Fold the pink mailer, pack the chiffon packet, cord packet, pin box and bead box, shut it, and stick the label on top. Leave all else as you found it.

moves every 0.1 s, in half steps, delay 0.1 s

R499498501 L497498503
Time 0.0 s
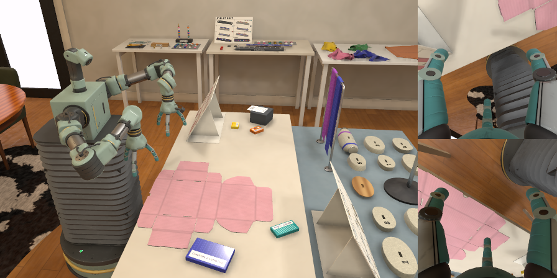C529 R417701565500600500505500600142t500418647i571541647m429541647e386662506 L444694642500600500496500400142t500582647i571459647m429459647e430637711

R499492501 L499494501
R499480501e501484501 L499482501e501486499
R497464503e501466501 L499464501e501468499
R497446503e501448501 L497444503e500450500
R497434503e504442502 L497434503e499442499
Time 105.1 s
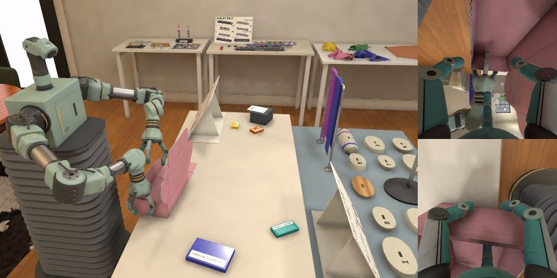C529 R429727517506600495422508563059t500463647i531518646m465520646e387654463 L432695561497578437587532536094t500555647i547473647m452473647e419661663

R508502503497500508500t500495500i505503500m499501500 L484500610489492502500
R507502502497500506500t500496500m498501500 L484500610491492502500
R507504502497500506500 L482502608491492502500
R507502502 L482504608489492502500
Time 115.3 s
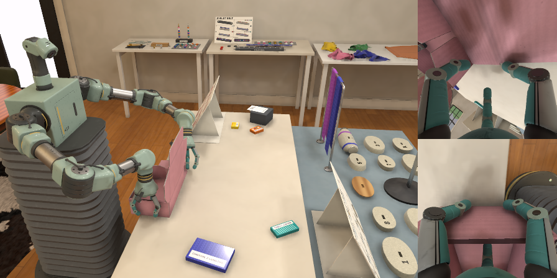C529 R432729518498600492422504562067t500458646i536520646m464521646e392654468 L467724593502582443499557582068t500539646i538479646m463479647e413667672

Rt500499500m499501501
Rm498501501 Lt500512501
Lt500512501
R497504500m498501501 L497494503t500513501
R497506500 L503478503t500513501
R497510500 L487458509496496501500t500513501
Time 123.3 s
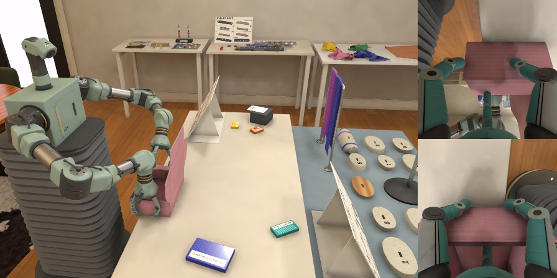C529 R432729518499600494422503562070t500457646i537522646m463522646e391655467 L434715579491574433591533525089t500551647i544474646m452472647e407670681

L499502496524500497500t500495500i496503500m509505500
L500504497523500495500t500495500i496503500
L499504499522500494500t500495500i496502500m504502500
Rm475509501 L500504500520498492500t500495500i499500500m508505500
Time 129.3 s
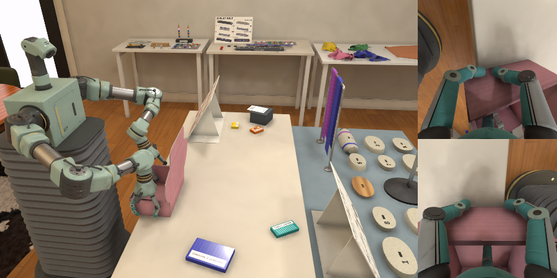C529 R432729518500600493422504563074t500457647i537521646m456525646e391655468 L434728580536592484588472538026t500518644i514496642m474487645e421660658

Rm482508501 L501490507494502503500t500486493i483509489m527511489
Rm486506501 L501488510484508504500t500485492i482509488m529512487
Rm490503502 L499488511473512506500t500484492i485506491m530514485
Rm495500502 L498488510462516505500i489500495m529516484
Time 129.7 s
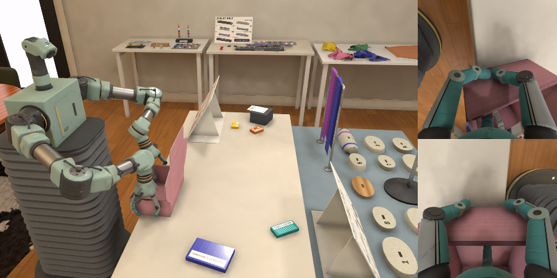C529 R433729519500600494422504563081t500457647i537521646m448530646e391655467 L435728581534592479589476538017t500514643i507503638m476485646e420660661

Rm500497503 L498488510457518507500t500488494i489499496m526517485e448526594
Rm504496503 L500488508460518504500t500487494i488501495m524516485
Rm507494503 L500488506467514503500m518513489
Rm510493503 L500490503479510500500m518513488
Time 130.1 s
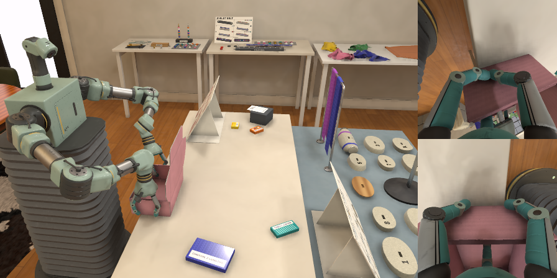C529 R432729519500600495422504563081t500457647i537521646m447529647e391655467 L434727582528585456593487534007t500510642i505501638m486489644e412665675

Rm513492503 L500490500487506501500t500488493i487504492m520514485
Rm515490502 L497494497504500499500t500486493i486505492m522515484
Rm518489502 L497494494521492497500
Rm520488501 L496494490536486495500
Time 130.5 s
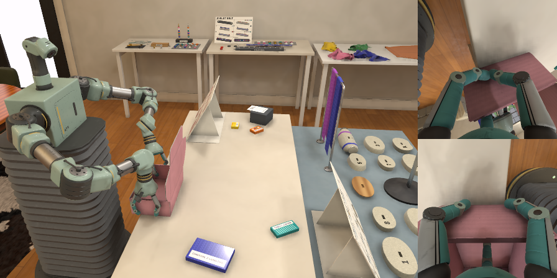C529 R433729520501600495422503562080t500457647i538521646m449528647e391655467 L434727582527583452594489532006t500510643i505501639m485489645e409667680

R491524490m522487500 L498494489541484495500
Rm524486499 L498496489541484495500t500484491i484505490m523516484
Rm527485498 L499498490540484493500
Ri498502501m526486498 L499500493529488496500i483505490
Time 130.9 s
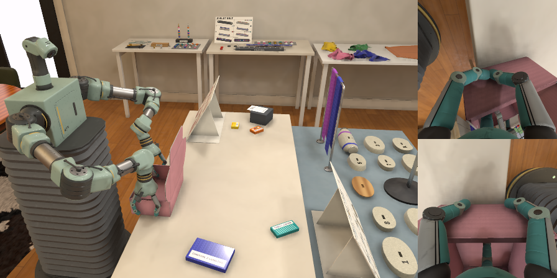C529 R432729520500600495422503563076t500457647i539521646m455525647e391655467 L434726581533591475590478537005t500509644i506501640m488490644e417663667

Rm522489497
Ri497502500m516492498 L499502499506498500500
Ri497501500m508496500
Rm501500502
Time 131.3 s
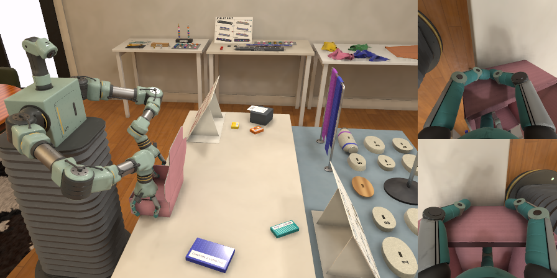C529 R432730519499600493422504563060t500457647i538522647m477513644e391655468 L435726581535592485588473539004t500510644i505501640m488491644e421659658

Ri498500500m496503503
R497510494m492505504
R502504490494498503500i498499500m489507505
R506500489m485509505
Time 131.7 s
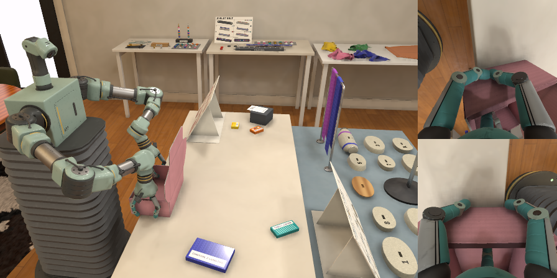C529 R432730518499600491422505563058t500457647i537523647m478513643e392655468 L435726581535592485588473539004t500510644i505501640m488491644e421659658

R510496488m483509505 L500502500
R526496490496498501500i501499500m481509504 L516502499e501496499
R546498491m479508503 L537502496e503492497
R561502493m480506502 L557502494
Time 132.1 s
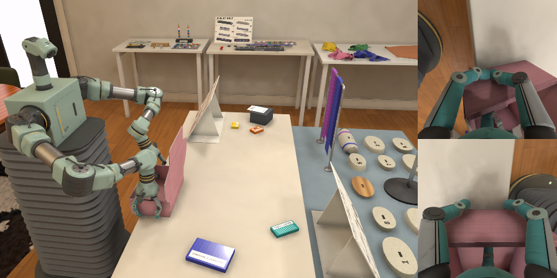C529 R435729516498599490421505561065t500457647i536521647m470521646e393653469 L436726581535592485588473539004t500510644i505501640m488491644e421659658

R568504492m482504501 L567502493
R570504493m484502501 L568502492
R567504490 L567502493
R549500485m488499501 L548502494
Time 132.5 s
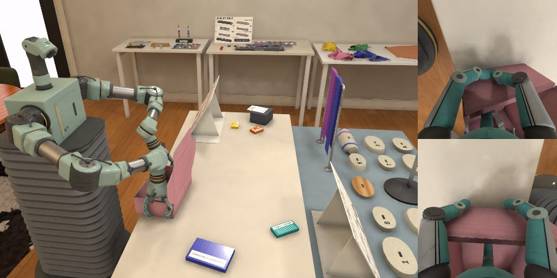C529 R446728515497599490421504561072t500457647i537521647m461525646e397652474 L446726580535593485588473539004t500510644i506502640m489490644e422658657

R525490477t500502500i497498500m493499501 L527502497
R505458476t500510500i495497500m507494501
R498416480t500507500i493496500m510495500
R498376491503500497500t500512500i489494500m510496499
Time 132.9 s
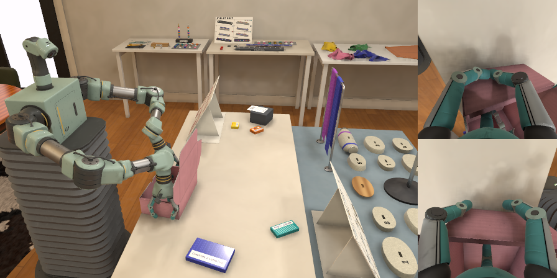C529 R451725512497599489421504561065t500463647i533519647m459522648e398651476 L452726579535593485588473538004t500510644i506502640m489490644e422658656

R499362501507500496500t500512500i489494500m512494499
R502376523519500497500t500512500i489494500m511494500
R508402547527500497500t500512500i489493500m511494500
R515434581533500497500t500505500i493496500m511494500
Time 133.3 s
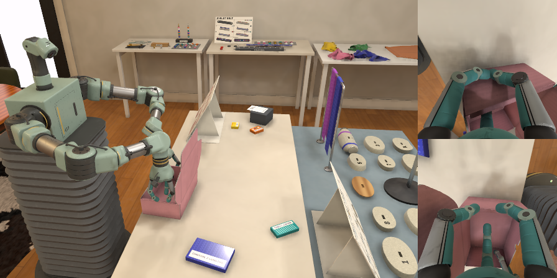C529 R451704513500600495421503561037t500477647i521512647m472516647e397639472 L452726579535592485588473538004t500510644i506502640m489491644e422658656

R523460609534500496500t500505500i494497500m512494500
R528476629531500496500t500502499i497498498m504498499
R528486634531500496500t500510496i488493494m508495495
R529490636529500496500t500502500i499499500m504497500
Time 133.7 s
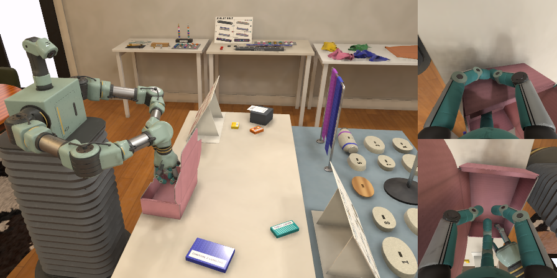C529 R455697531501599515421492561019t500483646i514508646m483510646e400639476 L452726579535592485588473538004t500510644i506502640m489491644e422658656

R528494634530500494500t500505498i493496497m509495497
R525504634530500494500t500509495i487493492m515491492
R524516633531500496500t500498501i503501501m498501501
R521532630531500496500i508504504m495503504
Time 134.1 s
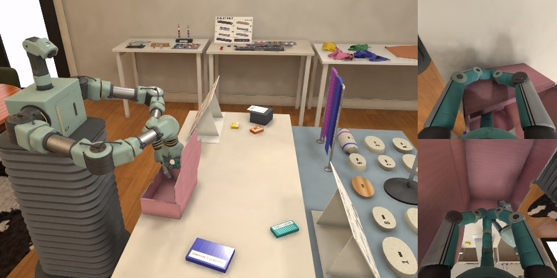C529 R460696555504595531420484558000t500491643i505503642m493504642e405644487 L452726579535592485588473538004t500510644i506502640m489491644e422658656

R520544623531500496500
R513538591523500495500
R506522548t500499501i501501501
hold
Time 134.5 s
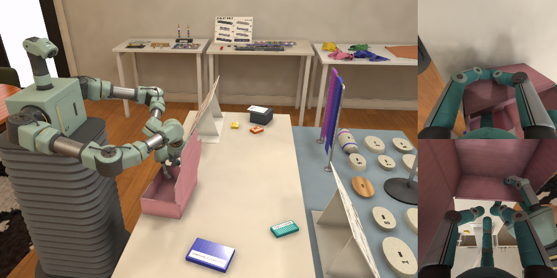C529 R464703575505588546420476555013t500485646i513507646m487507647e408655499 L452726579535592485588473538004t500510644i505502640m489491644e422658656

hold
hold
R497498500
hold
R497498500
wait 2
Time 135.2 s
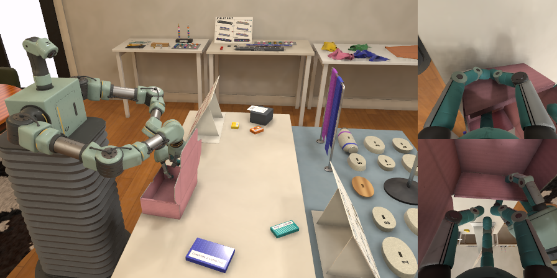C529 R464703575506588547420476555014t500485647i513507647m487507647e408656500 L452726579535592485588473538004t500510644i506502640m489491644e422658656

R496512498500510500500
R494526497500518500500
R494534497501520499500
R497528497
R497522500504506499500 L497504503
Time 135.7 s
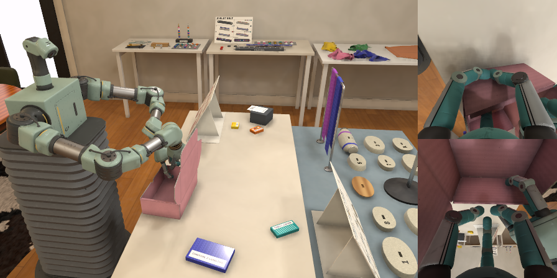C529 R464707575509588547424476561014t500485647i513507647m487507647e407659499 L452726579535592485588473538004t500510644i506502640m489491644e422658656

R499520499504502499500 L497508503
R497524500507500499500 L497512503
R496528498507500499500 L499514501
R496530498513500499500i503498501 L497518500
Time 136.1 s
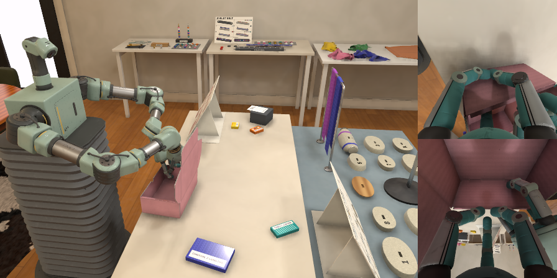C529 R464709574512587549426475562012t500487646i511509646m487507647e406662497 L452727579535592485588473539004t500510644i505502640m489491644e422658656

R497532497517500498500t500496502i505498502 L497520500501500501500
R496534496526500496500i507498503 Lm519514486
R496534496529500496500t500493503i509499503
R499526496523500495500t500497501i512500505 L497518497501500501500
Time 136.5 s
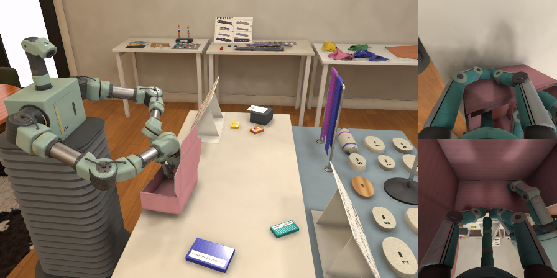C529 R463712574513581557425471559009t500486646i505508643m487507647e403668495 L452727579536592485588472539004t500511644i506503640m489492643e422658656

Rt500501500i512500505 L497518497
Ri502501501
R497510503i498500500
Ri496501499
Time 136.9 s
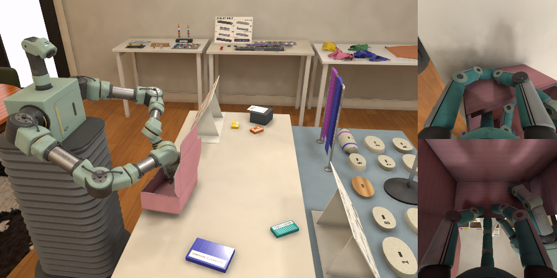C529 R463714574515574565424467556017t500484647i517507648m487508646e399673492 L452727579536592485588472539004t500511644i505503640m489492643e422659656

R499506501497500503500i497500499 L499516499503504503500t500487493i488503493m515510491
R499492501490502504500 L500504500507514502500t500495498i495501498m505504498
R501474501481502506500i498500499m501499501 L503492500511526501500t500501500i501500500m499500500
R503460503476504506500 L504490502511524498500t500502500i502499500m499499500
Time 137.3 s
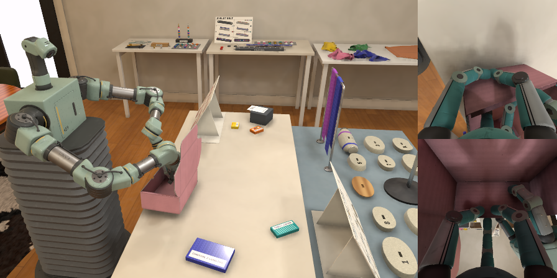C529 R463714573515575564425467557015t500485647i514507647m487508646e400673492 L452727579535592485589472537005t500511645i506503640m489492643e422658656

R501446501473504506500t500496500i501503499m496501501 Lt500500499i500500499m501500499
R494436500473504506500t500492500i506507500m493504500 L497490500t500500499i500499500m501500499
R488432490476504506500i506506500 L493480498t500503499i503498500m499498499
R479434465i504503500 L483446502500500500500t500512501i511491504m492495501
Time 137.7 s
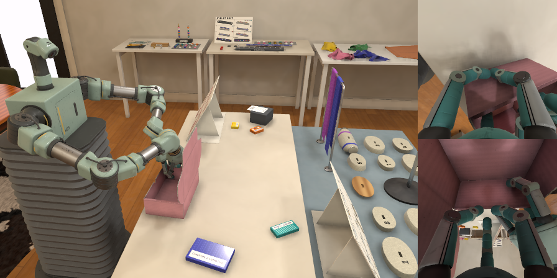C529 R464707573514584552427473563021t500481647i516509646m484509647e405663494 L453726579534593486592470526009t500513645i507502640m485491644e423656656

R469440439i502500500e488468451 L474412504t500511502i510491505m492495502
R459452416 L471400507t500511502i512489505m490495503
R452464409 L471410504t500505501i509492503m496499502
R449476406 L474426504
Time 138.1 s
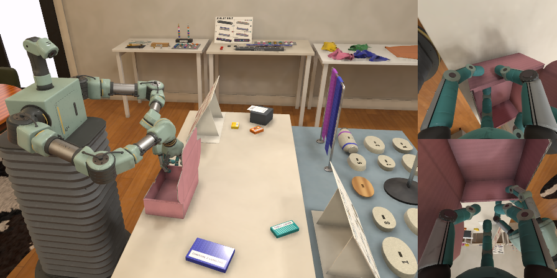C529 R460697565513588546429476566030t500477647i520512646m480511647e404655487 L449715580535593485592470527031t500525646i517492645m477486646e424648658

R452486411 L477434505i504497501
R465492437 L486454505i502498501
L491474502
R493498493
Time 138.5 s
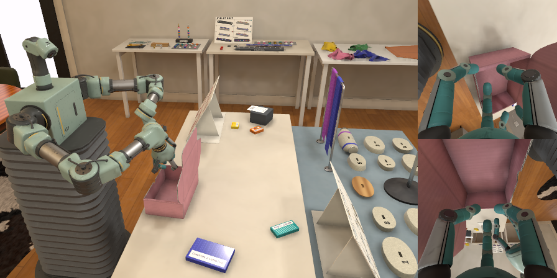C529 R452694550513588546429476566030t500477647i520511646m480511647e396654473 L446703581535593486592470527039t500528646i524487646m476486647e424641659

R499498501
hold
hold
hold
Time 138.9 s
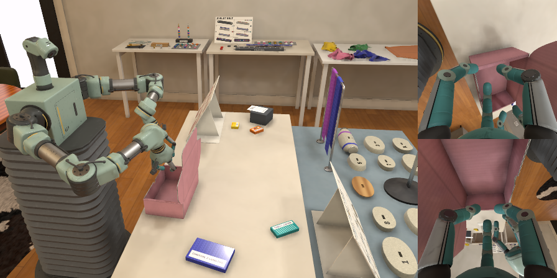C529 R452694549513588546429476566030t500477647i520511646m480511647e395654472 L446703581534593486592470527040t500528646i524486647m476486647e424640659

L496496501
L496496501
hold
hold
R483504461491500502500t500496499i503502500m497502499 L475476514e498478513
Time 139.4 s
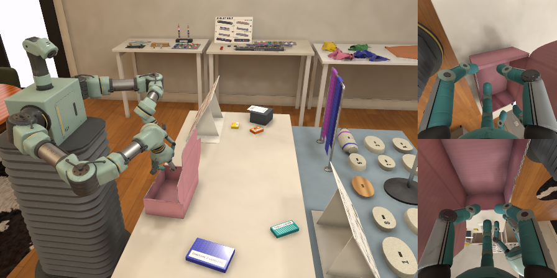C529 R452694549513588546428476566030t500477647i520511646m480511647e395654472 L445703581534593486592470526040t500528646i524486647m476486647e424640659

R470510422483502505500t500488499i510506500m490506499 L451456529
R457516388474502507500t500480500i517510500m483510500 L432438541
R453516383474502507500t500476500i521512500m478513500 L426432543
R454518385474500507500t500475500i523514500m477514500 L429432543
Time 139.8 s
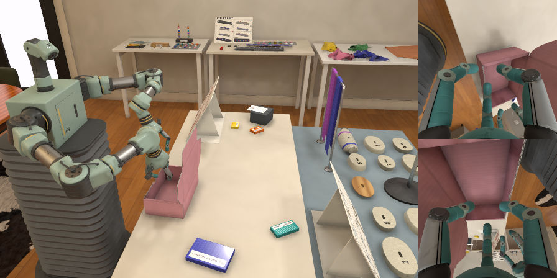C529 R447696536510592537430480568059t500461647i532518647m468518647e391652467 L438696585535593485592470527040t500528646i524486647m476486647e423635663

R454524385473502509500t500475500i524514500m476514500 L434438541
R457524385473500509500t500474500i524514500m476514500 L453456529
R457526385473502509500t500481500i519511499m481511499
R457526385477500507500m489506499
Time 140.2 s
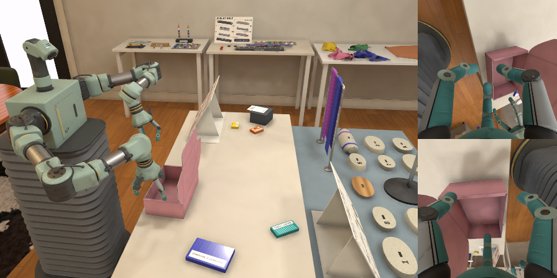C529 R440701515506597523431488571127t500428647i562536648m438536647e383648457 L428686591535593485592470526040t500528646i524486647m476486647e420628668

R457528385480502508500t500495500 L499498501
R457528385481502506500t500496500
R456530386483502505500
R457532388483500505500t500500499
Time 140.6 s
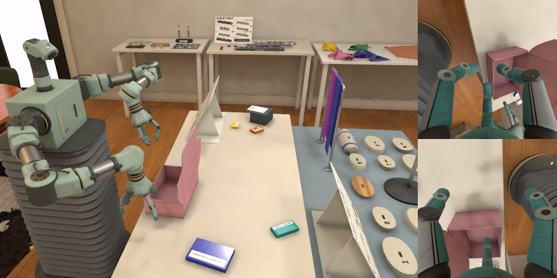C529 R433706495503599511432494573142t500419647i569540646m431540646e374646450 L427686592534593486592470526040t500528646i524486647m476486647e420628669

R457534388483500505500t500501500
R457536388483500505500t500501500
R460534393484502504500
R471522426490500504500
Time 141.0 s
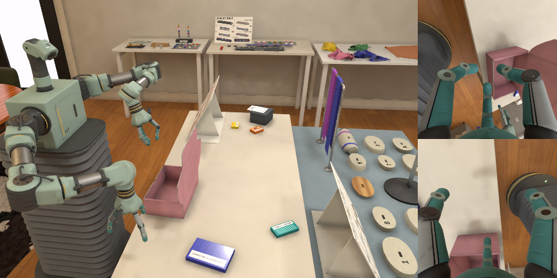C529 R426712475500600501432499573142t500420647i569540646m431540646e364645444 L427686592534593486592470526040t500528646i524486647m476486647e420628669

R485510462494500503500
hold
hold
hold
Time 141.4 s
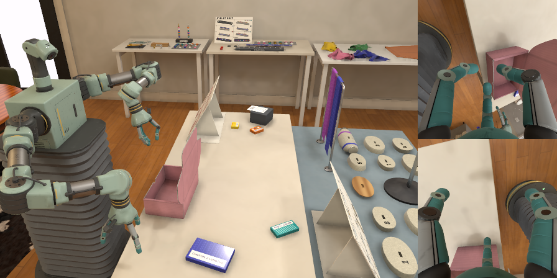C529 R423715467499600498432501573142t500420647i569540646m431540646e359645442 L427686591534593486592470526040t500528646i524486647m476486647e420628669

hold
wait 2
R500494503
hold
hold
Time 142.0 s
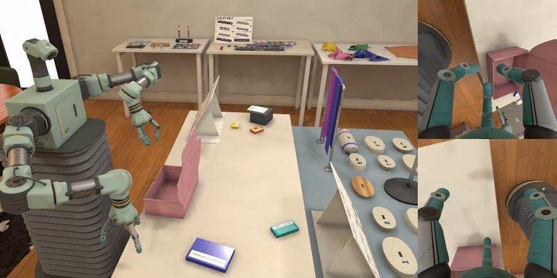C529 R423715467499600498432501573142t500420647i569540646m431540646e360645442 L427686591534593486592470526040t500528646i524486647m476486647e420628669

hold
hold
B503495505
B508485514
B514473526
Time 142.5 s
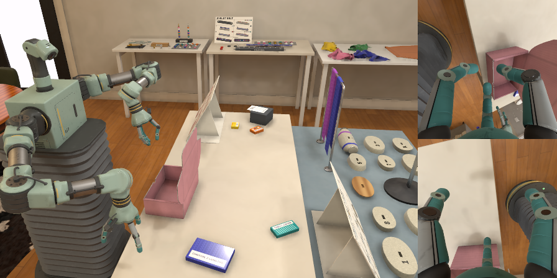C529 R425714468499600497431501573142t500420647i569540646m431540646e360645442 L427686592535593486591470527040t500528646i524486647m476486647e420628668

R502504496 B520463535
B525454544
B530446550
B533441556
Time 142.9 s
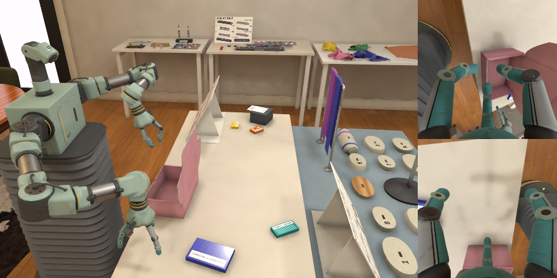C529 R442714463499600497424501566142t500420647i569540646m431540646e378645432 L433686586536593489588470536040t500528646i524486647m476486647e418628663

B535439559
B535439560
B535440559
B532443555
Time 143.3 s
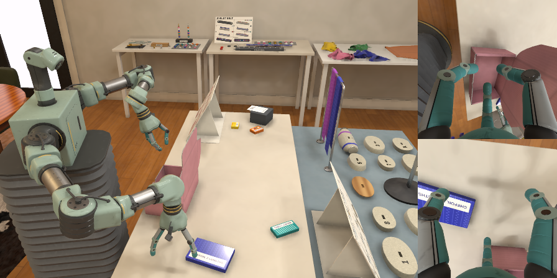C529 R471715458499600498415501552142t500420647i569540646m431540646e412645418 L442686578537593495581470550040t500528646i524486647m476486647e414628653

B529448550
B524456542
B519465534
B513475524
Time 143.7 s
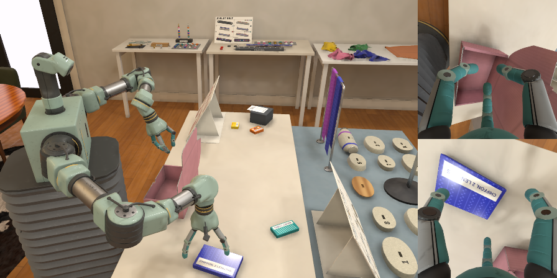C529 R495715458499600498409500541142t500420647i569540646m431540646e444645411 L450686574537593501574470560040t500528646i524486647m476486647e412628643

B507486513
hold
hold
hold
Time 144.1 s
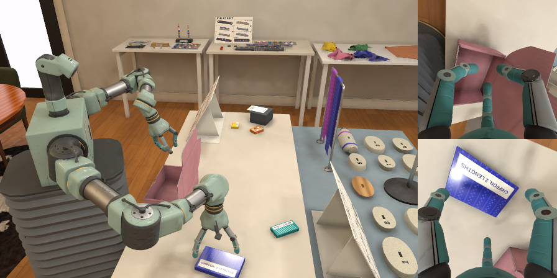C529 R501714459500600497407501538142t500420647i569540646m431540646e454645409 L452686573537593502572470563040t500528646i524486647m476486647e412628640

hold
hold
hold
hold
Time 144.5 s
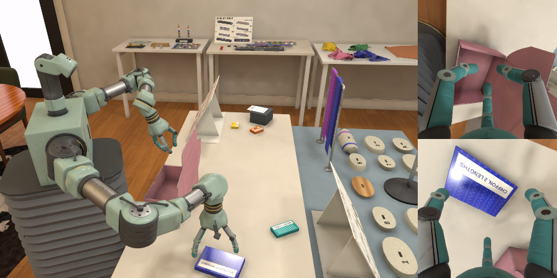C529 R500715459500600497407501538142t500420647i569540646m431540646e453645409 L451686573537593502572470563040t500528646i524486647m476486647e412628640

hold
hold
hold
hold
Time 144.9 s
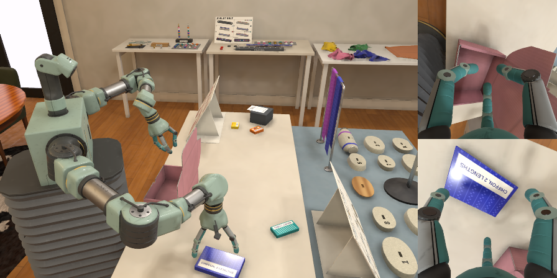C529 R500714459500600497407501538142t500420647i569540646m431540646e453645409 L451686573537593502572470563040t500528646i524486647m476486647e412628640

R500498497
R514498482
R530498465503500500500
R543498452504498499500
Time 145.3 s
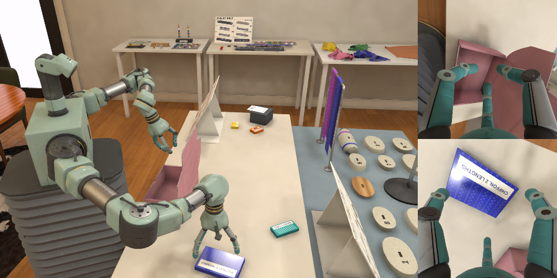C529 R502715458500600497407501538142t500420647i569540646m431540646e453645409 L451686573537593502572470563040t500528646i524486647m476486647e412628640

R546498450504498499500
R531498463
R515496481501500499500
hold
